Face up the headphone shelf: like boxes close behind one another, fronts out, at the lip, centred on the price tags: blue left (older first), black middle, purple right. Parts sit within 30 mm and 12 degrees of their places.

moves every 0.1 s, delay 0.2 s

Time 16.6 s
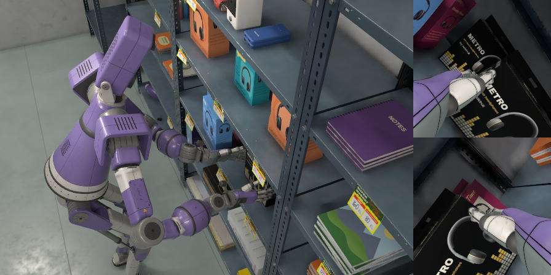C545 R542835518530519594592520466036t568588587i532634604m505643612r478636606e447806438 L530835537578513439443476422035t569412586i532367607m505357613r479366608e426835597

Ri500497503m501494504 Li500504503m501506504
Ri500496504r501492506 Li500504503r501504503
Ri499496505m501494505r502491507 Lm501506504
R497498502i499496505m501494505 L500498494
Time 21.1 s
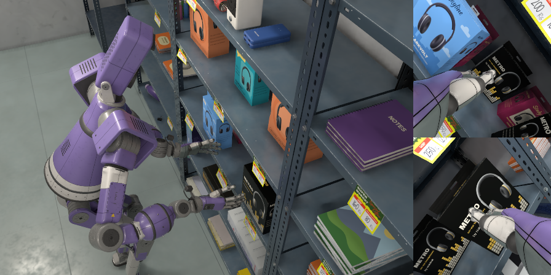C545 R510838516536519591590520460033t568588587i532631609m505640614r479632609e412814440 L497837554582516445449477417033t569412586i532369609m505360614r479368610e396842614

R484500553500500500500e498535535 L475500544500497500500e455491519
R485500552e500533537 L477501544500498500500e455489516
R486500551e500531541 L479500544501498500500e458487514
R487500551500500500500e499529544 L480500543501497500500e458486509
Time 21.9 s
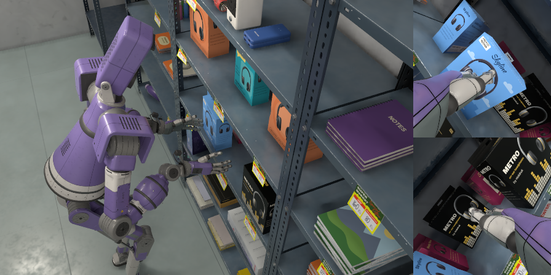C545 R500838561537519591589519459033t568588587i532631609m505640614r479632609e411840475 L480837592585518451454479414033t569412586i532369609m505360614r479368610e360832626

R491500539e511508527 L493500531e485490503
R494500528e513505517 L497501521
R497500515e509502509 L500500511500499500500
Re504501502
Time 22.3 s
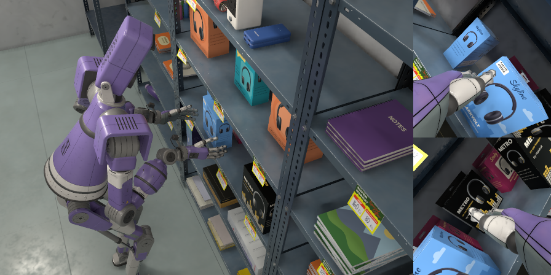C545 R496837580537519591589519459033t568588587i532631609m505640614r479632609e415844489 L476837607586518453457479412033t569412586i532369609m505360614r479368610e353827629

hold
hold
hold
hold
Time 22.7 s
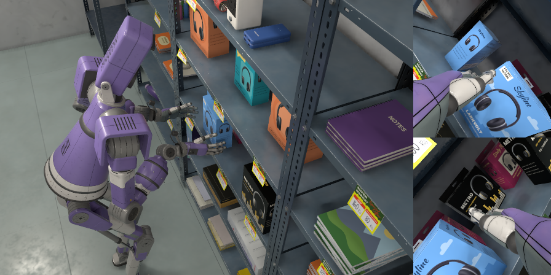C545 R496837582537519591589519460033t568588587i532631609m505640614r479632609e416845489 L476837609587518454458479412033t569412586i532369609m505360614r479368610e353827629

R500500499500501500500
hold
hold
hold
R498500509e508501503 L503500506
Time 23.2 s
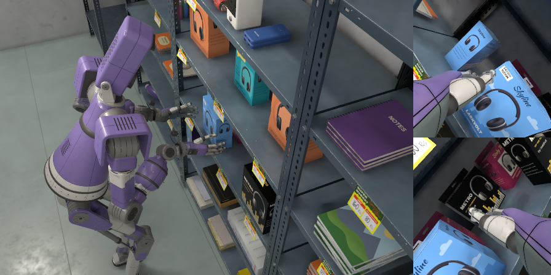C545 R496837582538519591589519459033t568588587i532631609m505640614r479632609e415845490 L476837609587518454458479412033t569412586i532369609m505360614r479368610e353827629

R496500519e514502509 L506500511501499500500
R495500527e518503515 L513501514
R494500529e513503520 L520501512500499500500
R494500526e505502522 L522500508500499500500
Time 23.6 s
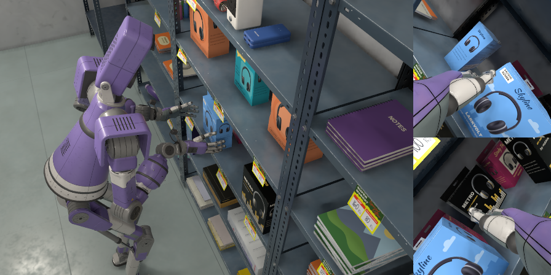C545 R495837587538519591589519459033t568588587i532631609m505640614r479632609e420845493 L478837612587519455458480411033t569412586i532369609m505360614r479368610e355827631

R494500521e500501519 L519499503
R494500516500499500500 L513500497
R494500511501497500500 L507500492500502500500
R495500508501497501500 L503500491499503500500
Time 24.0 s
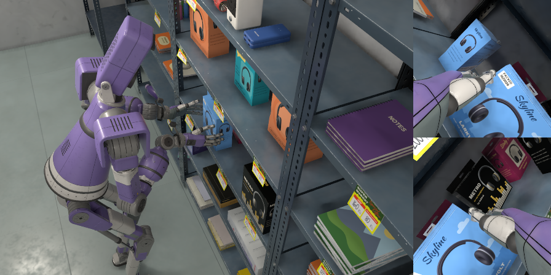C545 R493837598538519591589519459033t568588587i532631609m505640614r479632609e421846501 L486837614588519456459480411033t569412586i532369609m505360614r479368610e363830632

R496499507501497501500 L502499492499503500500
R496499506 L501499493
R497498504 L501498495m500501502r500503502
R498495503i500496504m501497503r500496504 L501495496i500505504m500502503r500505503
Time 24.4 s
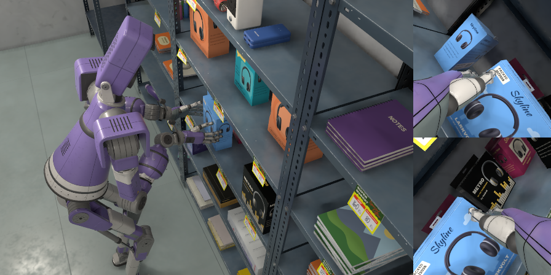C545 R492837600535519592590520462036t568588587i532634606m505643612r479635607e422846502 L488837611587519453457480412035t569412586i532366606m505358612r479365607e364830632

R498492503i500495504r500495504 L501492496m501503503r500506504
R498491503i500494505m501496504r500494505 L501491496i500506505m501504503
R498491504i501493505m501495504r500493505 L501491496i500507505m501505503r500506505
R498493504i501493506r500493505 L501493496i500507506r500507505
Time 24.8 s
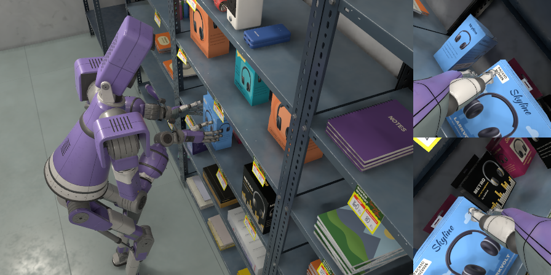C545 R492835600535519592590520461036t568588587i532635606m505643613r479635607e422846503 L487835611587519454458480412036t569412586i532366606m505357613r479365607e365830633

Ri501492506m501495503r500493505 Li500508506m501505504r500507506
Ri501492506m501495503r500493505 Lr501507506
Ri500492506r500493505 Li500508506r501507506
Ri500492506r500493506 Lm501505504r501508505
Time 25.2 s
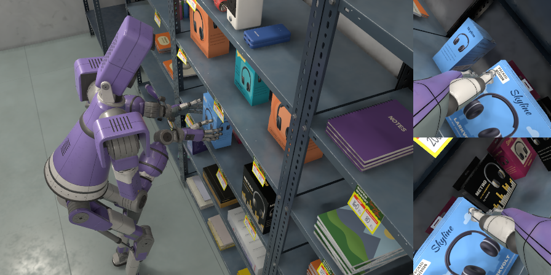C545 R492834600536519591590520461035t568588587i532633607m505641614r479634608e422846503 L487833611587519454458480412035t569412586i532367607m505358613r478366608e365830634

R498499503i500491506e507500497 L502499493i501508506r501508505
R501499495m502496503r500492506e516500486 L506499485i501509506r501508505
R506499485e524499475 L510499474
R511499473501496500500i501491506m502496503r501492505 L515498462499502499500
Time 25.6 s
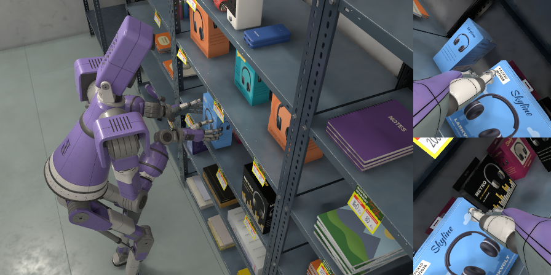C545 R492834599536519591589520460034t568588587i532632608m505640614r479633609e424846501 L488834610587519455458480411034t569412586i532368608m506359615r479367608e366831633

R515499465 L518498454r501507506e526522471
R516498461 L520499449499502499500i500509506m501504502e529521467
R518498458502496500500i500491506m501497503 L522499447e530519462
R518499457 L522499446499502499500r500508505e529517459
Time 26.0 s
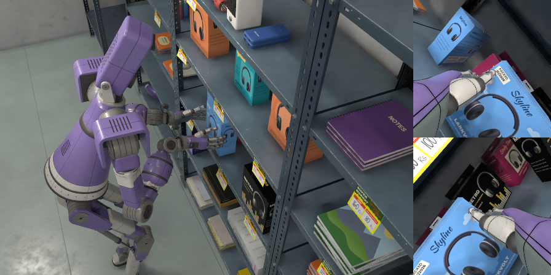C545 R498834583535520591590520461033t568588587i532632608m506640615r479632609e430844485 L493834595588519456460480411033t569412586i532368608m506360615r479367609e375839620

R518499457501496500500 L522499446e528513459
R516499461501496500500i500491506m500497502 L520499450m500503502e526509462
R515499463 L519499452499503499500e524506464
R511502472502496500500e501480469 L515502460499502499500e518503473
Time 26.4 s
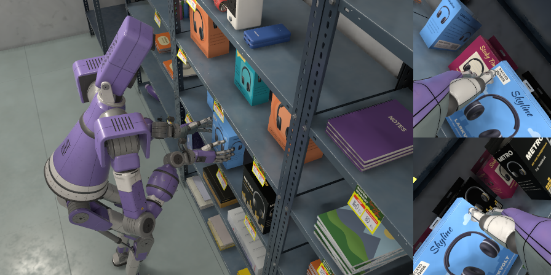C545 R506834563534520592590520462033t568588587i532632608m506640615r479632609e434835464 L501833575588519457461480410033t569412586i532369608m506360615r479368609e385845602

R507502482r500493505 L512502470m500502502
R502505492i500490506 L507505481
R499507501 L504507490i500509506
R497506505 L502506494
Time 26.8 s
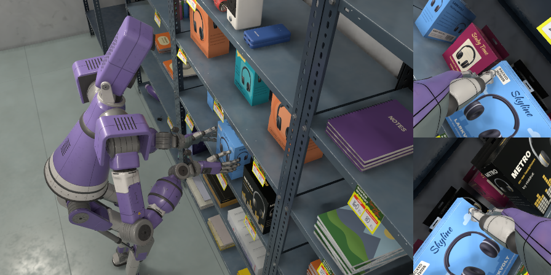C545 R510835553533519592591520463033t568588587i532631608m506640615r479632609e432829455 L505835564589520458462480410033t569412586i532369608m506360615r479368609e389846592

R497503505m500498501 L501504495
R499502501501497500500 L500502498499502499500r501508506
R502501497500499500500 L499501502m500502502
R505500493500500500500m499499501 L498501507500500500500m500501501
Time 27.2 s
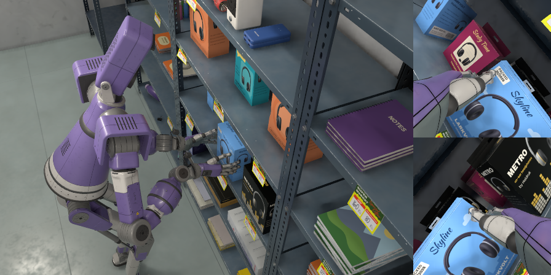C545 R510837552533519592591520463032t568588587i533630609m506639615r479631610e431830455 L504837565589519458462480410032t569412586i532370609m506361615r479368610e388846592

R506500491500501500500i500494504m499502499 L497501511500499500500i500506504m500499499r501505503
R505500493i500498502r500499501 L497500508i500502502m500498498r501501501
R502500497i500505498r500505497 L498500504500500500500i500495497r500495496
Ri500508495m500501499r500506496 Li500493495r499493495
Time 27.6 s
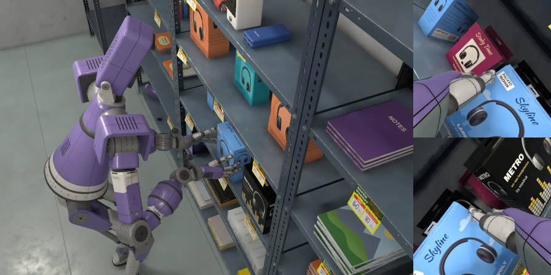C545 R512838549535520592590520462028t568588587i532623614m505640615r479626614e431829454 L504837568589519459463480409028t569412586i532377614m506361615r480375614e386846594

Rr500505496 L500500500i500494495
Ri500504497 Li500496497
hold
hold
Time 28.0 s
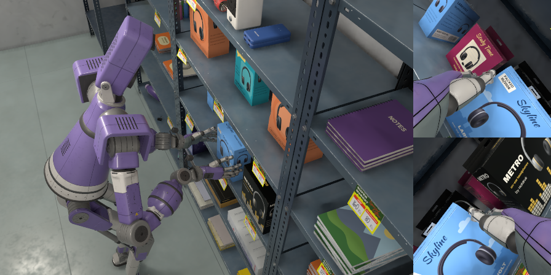C545 R512838549534520592590520462033t568588587i532631609m505641614r479632610e431829453 L503837568589519459463480409033t569412586i532369608m506360614r479368610e386846594

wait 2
Re506496497
Re514491492
Re520487490
R499500500e522485489
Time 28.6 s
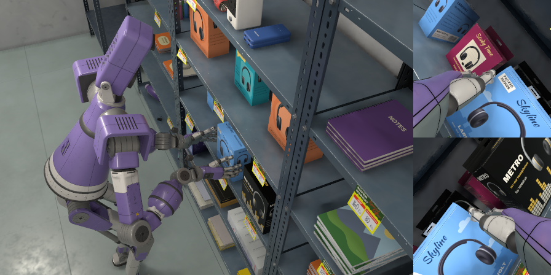C545 R512837549534519592590520462033t568588587i532631608m505641614r479632609e433827452 L503837568589519459463480409033t569412586i532369608m506360614r479368609e386846594

R492500496500501499500e512486489 L500499508500501500500
R483500490500503499500e494491489 L499500520500502499500e497498522
R475500494500505499500e479502497 L497500529501502498500e494496532
R470500503500506498500e472514508 L496500534501503498500e492495535
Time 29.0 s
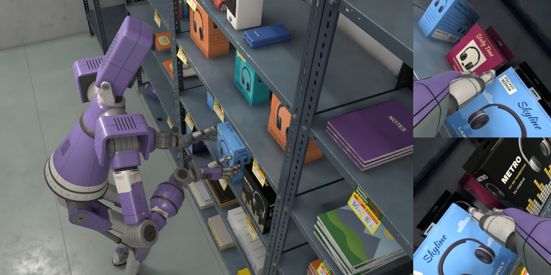C545 R508837547536519591590519460033t568588587i532631608m505641614r479632609e437822447 L504837572589519458462480410033t569412586i532369608m506360614r479368609e386846598

R469501519500506498500e470527524 L497499537500503499500e491493536
R469501533499507498500e469536541 L497500541500504499500e490490539
R471500544499507498500e471538554 L497499541500504498500e489487538
R474500548500506498500e473532558 L497500538501503498500e490486535
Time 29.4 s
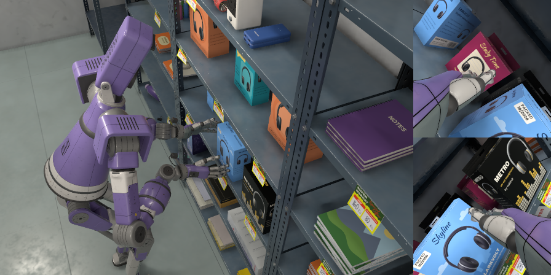C545 R496838554546519587586516451033t568588587i532631608m505641614r479632609e425832457 L503837587587517454457482412033t569412586i532369608m506360614r479368609e383843614

R477500549500505498500e476525559 L497500536501503499500
R479500551500505498500e479520561 L498500535501503499500
R482501550500505499500e483514559 L498500535500503499500
R485501548500505499500e487508556 L498500533500502499500
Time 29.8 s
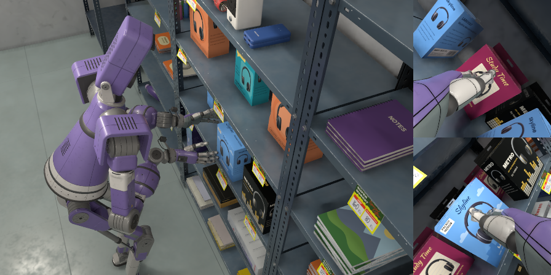C545 R487838575554518582582513444033t568588587i532631608m505641614r479632609e416843483 L502837603585515450452484414033t569412586i532369608m506360614r479368609e380836628

R491500546500505499500e501504551 L499499532500502498500
R496500544500505499500e516502547 L500500531500503499500
R505500541500505499500e529500543 L502501529501503499500
R515501536500505499500e536497539 L503501527501502499500
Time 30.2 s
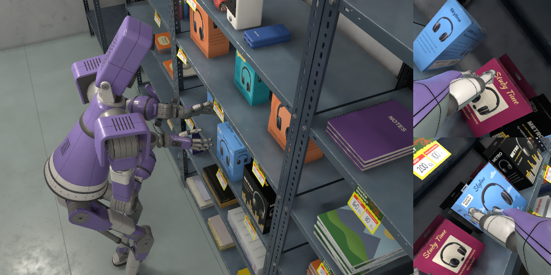C545 R484838595561517578577512437033t568588587i532631608m505641614r479632609e417846505 L502837616583514446448484416033t569412586i532369608m506360614r479368609e378830638

R525501530500504499500e543494533 L506500523500502499500
R532500526499503499500e549490528 L510499520500502499500
R533500520499503499500e545489522 L511500515
R529500514e535489516 L510500509500501500500
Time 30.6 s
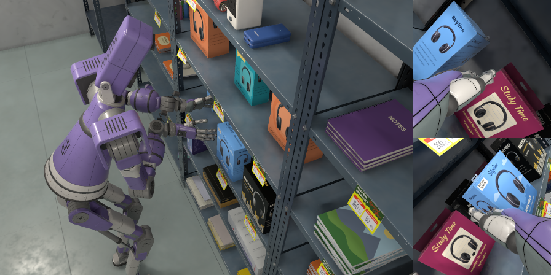C545 R494838608566516573573510432033t568588587i532631608m505641614r479632609e435843519 L505837626582512444445486418033t569412586i532369608m506360614r479368609e380825643

R518500508e521493508 L507501504
Re509496503
hold
hold
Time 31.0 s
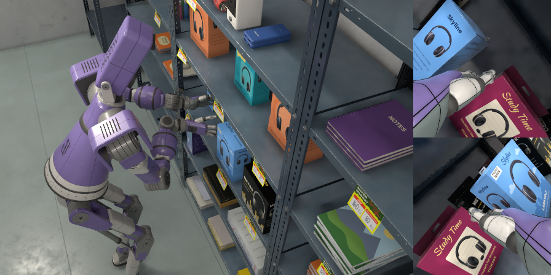C545 R503838612567516572572510431033t568588587i532631608m505641614r479632609e445840523 L509837628581512443444486418033t569412586i532369608m506360614r479368609e383824645

R513500502e516495500 L506500501500499500500
R528500504500498501500e523493500 L512500501
R538500504500496501500 L515500499500498501500
R538501502500495501500 L513501496500497501500
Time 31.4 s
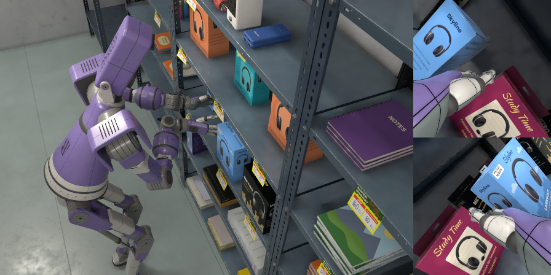C545 R509838612567516573572510432033t568588587i532631608m505641614r479632609e450838523 L511837629582512443445486418033t569412586i532369608m506360614r479368609e385825644

R533499502500495501500 L511499495500497501500
R527499504500495502500 L508500494500498501500
R514499507500496501500 L505500493500500501500
R501501508500496501500 L503500490499502500500
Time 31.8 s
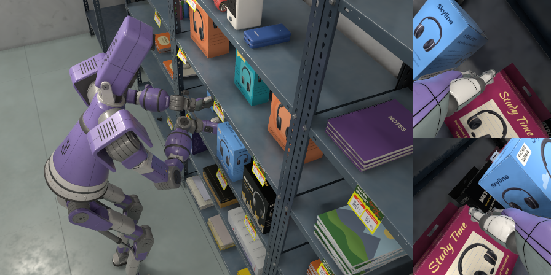C545 R522838613561517578577512437033t568588587i532631608m505641614r479632609e457835521 L516837627583514447448485416033t569412586i532369608m506360614r479368609e390826642

R495500509501497500500 L502499490499503500500
R495499508501497500500 L501499491
R496498507 L501499493500502500500
R497497505i499496503r500497503e503498501 L501498494i500503503
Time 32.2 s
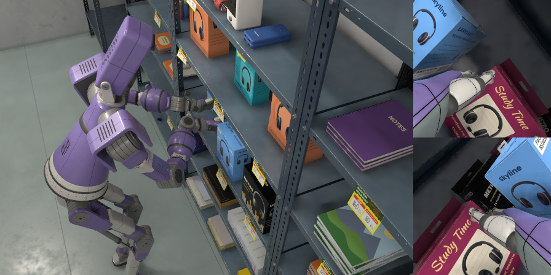C545 R523838616558517580579512440035t568588587i533635606m505641614r479635607e458835522 L516837624582514445447484417035t569412586i532366606m506358613r479365607e391827642

R498494504i499494504r500495504e504497501 L501495495i500505504m500503503r500504504
R498492503i500493505m501498502 L501492496i500506505m500504503r500505504
R497491503i500493506m501497502r501494505 L501490496i500507505m500505504r501506505
R497491504i500492506m501497502r501494505 L501491495i500507505r501507505
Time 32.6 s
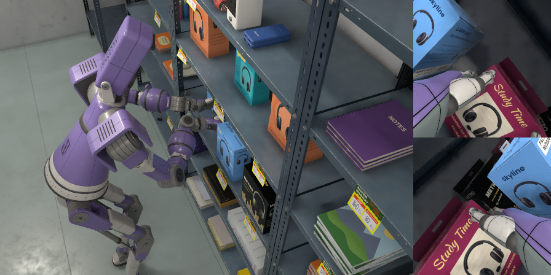C545 R523836616558517580579512440035t568588587i532634605m505642613r478635607e459834522 L516835623582514445447484417036t569412586i532365606m505357612r478364607e391826643

Ri500492506m501497502r501493505 L501494495i500507505m500505504r501507505
Ri500491506r501493505 Li500508505m501505504
R497498504i500491507m501498502r501493505 Li500508505r501507505
Rr501493505 Li500508505r501507505
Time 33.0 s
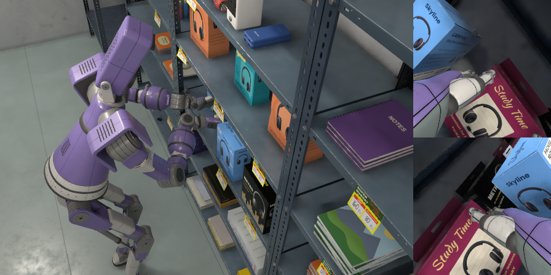C545 R523834616558517580579512440034t568588587i532633606m506641614r479634608e459834522 L516833624583514446448484416034t569412586i532367607m505359614r479366608e391825644

Ri500491507r501493506 Li500507506r501507505
R499499506i500490507r501492506 L503499494i500507506m501504503
R509499509501496500500 L512499497499501499500i500508506r501507505
R521499514501494500500i500490507 L524499501499499499500
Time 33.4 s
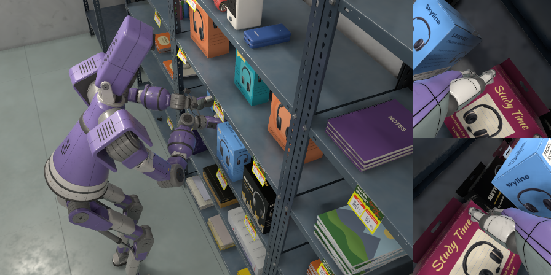C545 R523834616558517580579512440034t568588587i532633607m506640615r479633609e459834522 L517833624583514446448484416034t569412586i532368607m506359614r479367608e391825644

R533499518501492500500i500490507r501492505e521485508 L536500504499498499500e534502493
R538499520501491500500e524481510 L542501506499497499500m500504503e540500491
R535501519500492500500e520482511 L538501505499498499500i500508506r501507506e537500489
R525503516500493500500i500490507e514486510 L529502502499499499500e529501489
